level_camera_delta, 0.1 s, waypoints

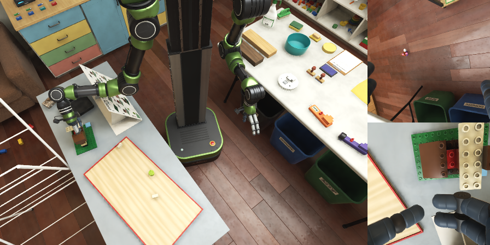R -622 1141 587, 3 100 -8, -38 9 92, 9, tips 0 -14 129, 12 13 131, -12 13 131. L 326 1153 594, 14 84 -53, -21 55 81, 126, tips 0 75 145, 12 -74 147, -12 -73 147. Base. Camera 2107, -3 88 47, 100 3 0

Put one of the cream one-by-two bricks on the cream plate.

R609504413499498499499t500500500i500500500m500500500 L499500500500500499500m500501500 B500500500
